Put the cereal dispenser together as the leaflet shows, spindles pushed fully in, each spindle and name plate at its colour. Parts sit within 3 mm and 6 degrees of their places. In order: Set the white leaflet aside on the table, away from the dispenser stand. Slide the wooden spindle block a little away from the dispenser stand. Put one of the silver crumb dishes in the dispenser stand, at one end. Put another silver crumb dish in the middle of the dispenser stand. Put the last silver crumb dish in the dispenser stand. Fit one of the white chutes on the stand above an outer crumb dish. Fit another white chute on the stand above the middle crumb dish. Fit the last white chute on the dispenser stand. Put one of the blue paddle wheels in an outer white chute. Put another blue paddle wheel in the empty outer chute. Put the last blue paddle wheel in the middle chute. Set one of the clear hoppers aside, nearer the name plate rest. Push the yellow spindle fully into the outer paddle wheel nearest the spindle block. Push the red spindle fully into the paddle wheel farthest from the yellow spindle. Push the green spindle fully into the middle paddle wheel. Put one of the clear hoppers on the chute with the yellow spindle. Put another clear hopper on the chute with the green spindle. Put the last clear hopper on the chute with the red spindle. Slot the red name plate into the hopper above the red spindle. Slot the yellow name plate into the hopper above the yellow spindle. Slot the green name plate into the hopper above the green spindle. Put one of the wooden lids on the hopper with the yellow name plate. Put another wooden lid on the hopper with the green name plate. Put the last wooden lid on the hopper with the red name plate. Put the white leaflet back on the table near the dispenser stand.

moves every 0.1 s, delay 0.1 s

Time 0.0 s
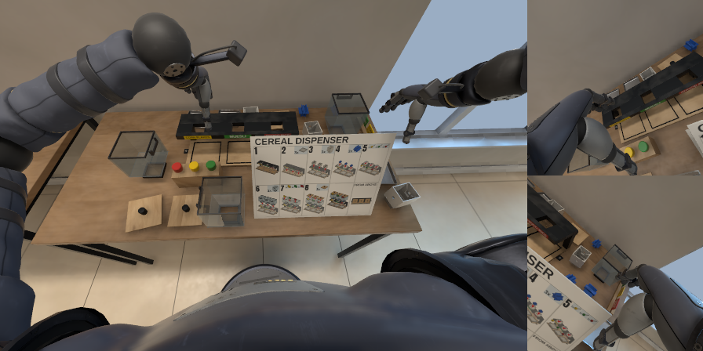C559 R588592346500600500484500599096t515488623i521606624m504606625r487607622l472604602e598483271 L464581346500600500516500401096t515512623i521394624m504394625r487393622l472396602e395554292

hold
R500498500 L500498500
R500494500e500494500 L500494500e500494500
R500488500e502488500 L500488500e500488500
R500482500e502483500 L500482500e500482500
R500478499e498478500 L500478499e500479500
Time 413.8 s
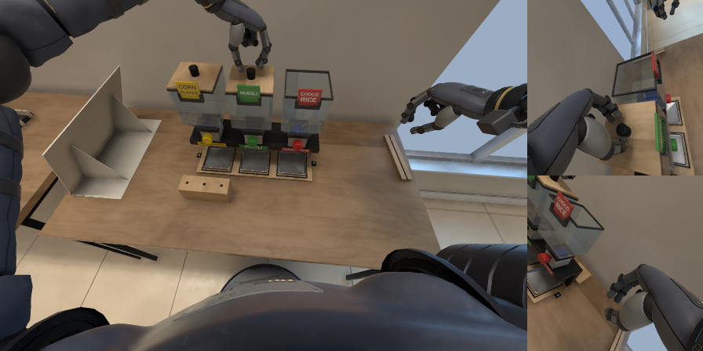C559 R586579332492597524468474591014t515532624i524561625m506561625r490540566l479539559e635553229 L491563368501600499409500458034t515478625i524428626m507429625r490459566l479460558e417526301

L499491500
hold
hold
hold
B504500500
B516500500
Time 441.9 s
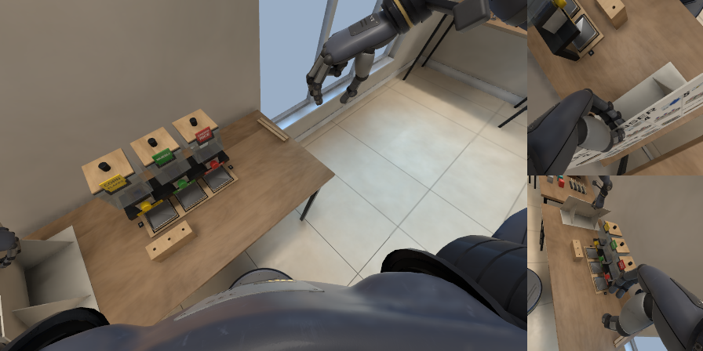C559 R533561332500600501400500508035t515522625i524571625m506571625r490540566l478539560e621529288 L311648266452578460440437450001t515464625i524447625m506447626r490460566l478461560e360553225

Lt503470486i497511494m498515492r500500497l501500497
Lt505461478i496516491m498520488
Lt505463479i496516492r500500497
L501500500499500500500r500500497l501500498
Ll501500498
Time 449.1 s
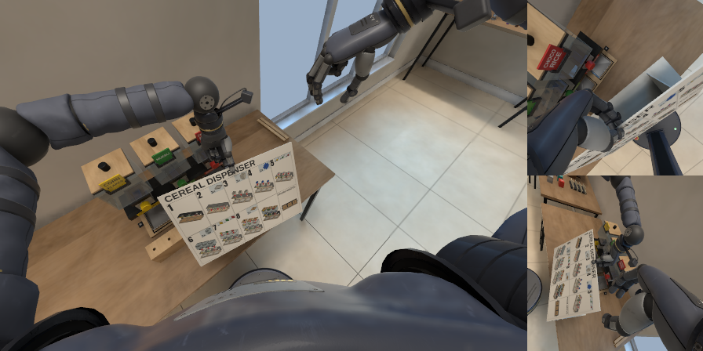C559 R533561332500600501400500508035t515522625i524571625m506571625r490540566l478539560e621528288 L478619331532573439535432436000t515461624i523449624m506449625r490459557l480462554e405554298

L522522539500491499500
L519526538500492500500
L517527537500492500500
L515527535500493500500
L512524528500494500500
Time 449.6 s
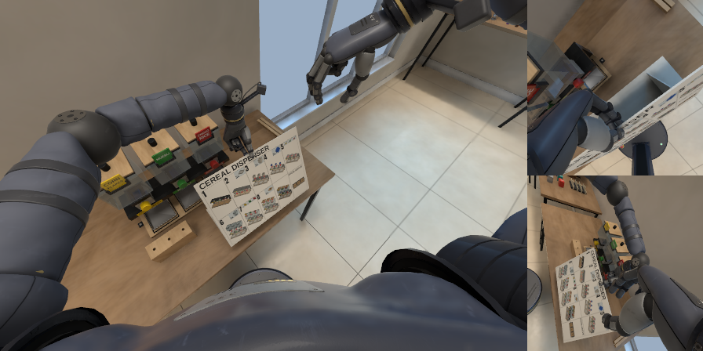C559 R533561332500600501400500508035t515522625i524571625m506571625r490540566l478539560e621528288 L489632352541572444544431443000t516461624i523449624m506449625r490459557l480462554e428563304

L509521521500496500500
L505516513501498500500
L502512507501498500500
L499506503
hold
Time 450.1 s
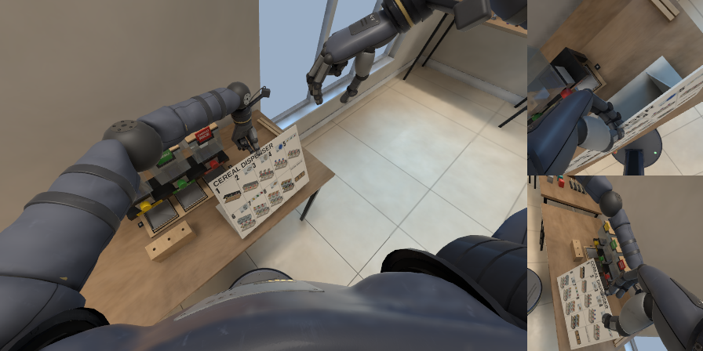C559 R533561332500600501400500508035t515522625i524571625m506571625r490540566l478539560e620528288 L492640359544573447547431444000t516461624i523449624m506449625r490459557l480462554e439568305

hold
hold
L500499499499500499500
hold
L500501499500502499500
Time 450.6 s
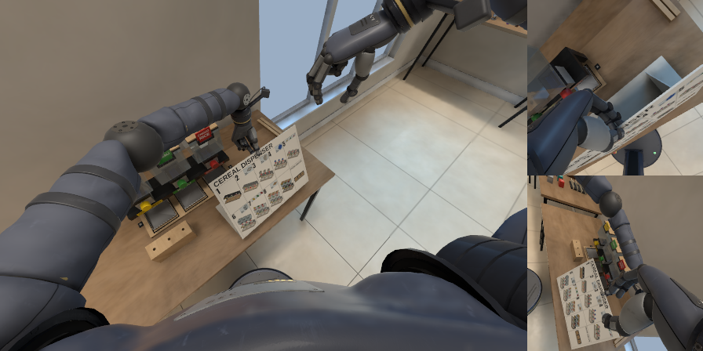C559 R533561332500600501400500508035t515522625i524571625m506571625r490540566l478539560e621528288 L492641359544572447546431445000t516461624i523449624m506449625r490459557l480462554e439568304

L499503498502505498500
L499505498502506497500
L499506499
L500508500e505501500
L501511500
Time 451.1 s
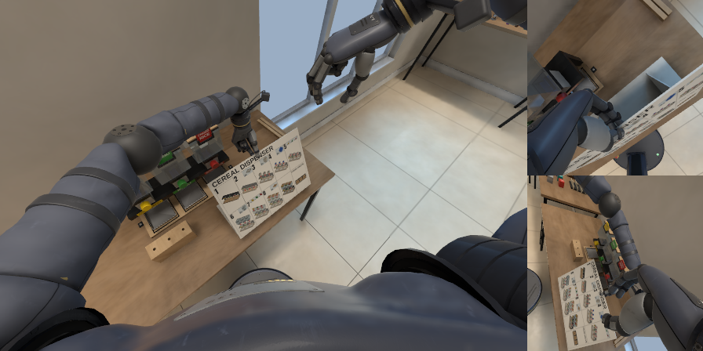C559 R533561332500600501400500508035t515522625i524571625m506571625r490540566l478539560e621528288 L492643358542572446541431440000t516461624i523449624m506449625r490459557l480462554e438570304

L500511500
L500509499
L499505500
hold
L499500499
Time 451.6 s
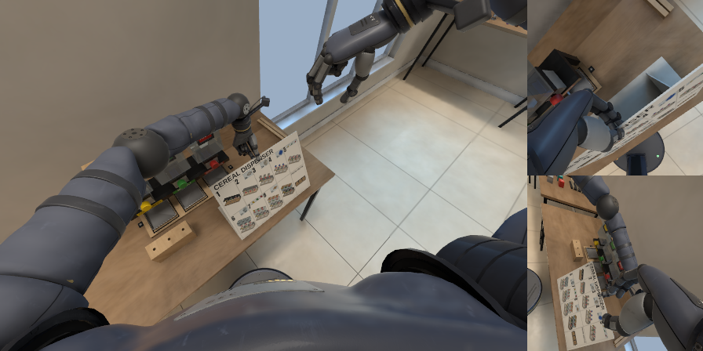C559 R533561332500600501400500508035t515522625i524571625m506571625r490540566l478539560e621529288 L492648359543572446541431440000t516461624i523449624m506449625r490459557l480462554e441572304

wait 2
L500501500500500500500t502480492i498508497m499510495l500501500
Lt500499500i500500501m500501500l500500501
Lt500501500i500498500m500498500l500499500
Lt500502500i501497500m500497500l500499500
Lt500502499i500496499m500496499
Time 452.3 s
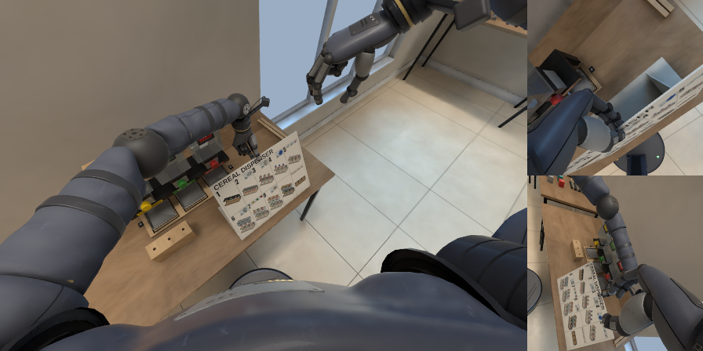C559 R533561332500600501400500508035t515522625i524571625m506571625r490540566l478539560e621529288 L492648359542573446541431440001t515464625i522448625m506448625r490459557l479461554e441572304

Lt500506499i500491500m500489500r500500502l501500502
Lt500510499i501490500m500488500r500500504l500500503
Lt500507500i501491501r500501503l500500503
Lt500503501r500499504l500500503
Lr500500504l500500503
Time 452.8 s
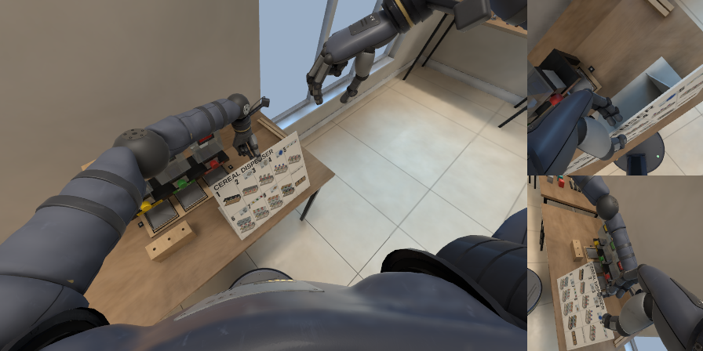C559 R533561332500600501400500508035t515522625i524571625m506571625r490540566l478539560e621528288 L492648358542572446541431440022t515473624i523436625m506435625r490460561l478461557e441572304

L499498501l501500502
L497495503t500499500
L494491506r500500502
L492486509
L495478506
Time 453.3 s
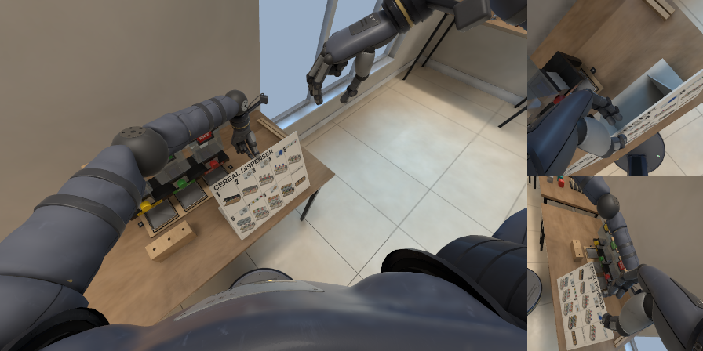C559 R533561332500600501400500508035t515522625i524571625m506571625r490540566l478539560e621528288 L490646360542572446541431440022t515472624i524435625m506435625r490459565l479461559e441571304

L502472497
L510470487
L518470478
L521472474e485482502
L521474474
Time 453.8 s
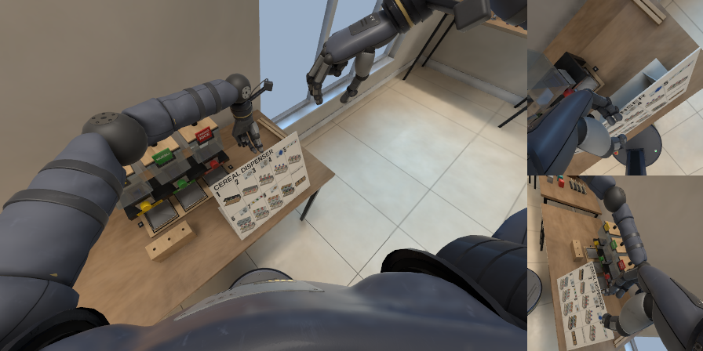C559 R533561332500600501400500508035t515522625i524571625m506571625r490540566l478539560e621528288 L497629353542573446541431440022t515472624i524435625m506435625r490459566l479461559e432562305

L519477477
L516481481
L512486486
L508490490
L505494494
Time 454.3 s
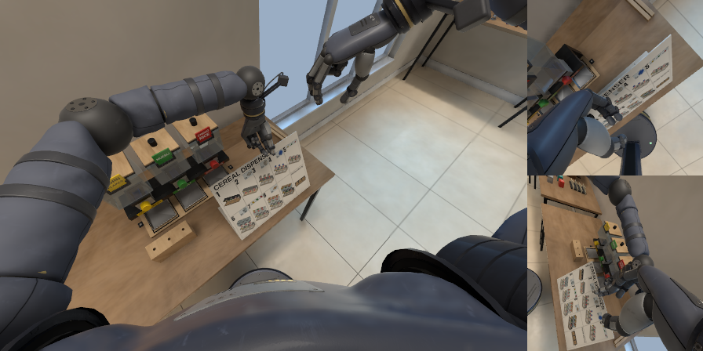C559 R533561332500600501400500508035t515522625i524571625m506571625r490540566l478539560e621529288 L504620344542573446541431440022t515472624i524435625m506435625r490459566l479461559e430557306

hold
L500499499
hold
hold
L500500500
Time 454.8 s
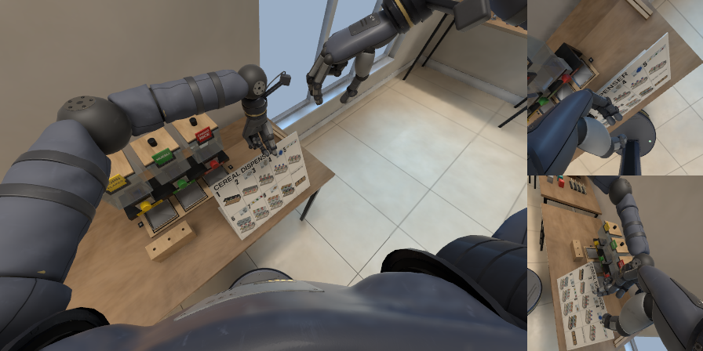C559 R533561332500600501400500508035t515522625i524571625m506571625r490540566l478539560e621529288 L505619343542572446541431440022t515472624i524435625m506435625r490459566l479461559e430556306

hold
hold
hold
hold
hold
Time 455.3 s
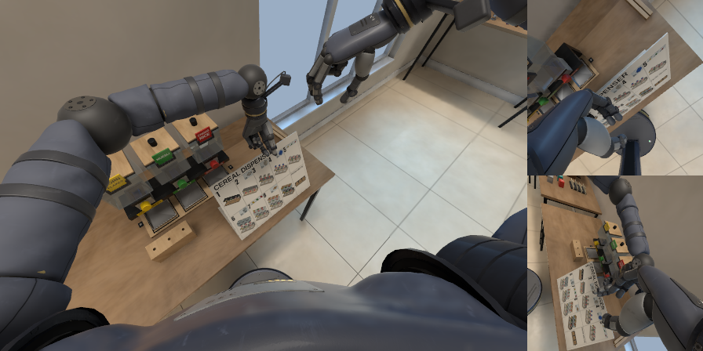C559 R533561332500600501400500508035t515522625i524571625m506571625r490540566l478539560e621528288 L505619343542572446541431440022t515472624i524435625m506435625r490459566l479461559e430556306

done
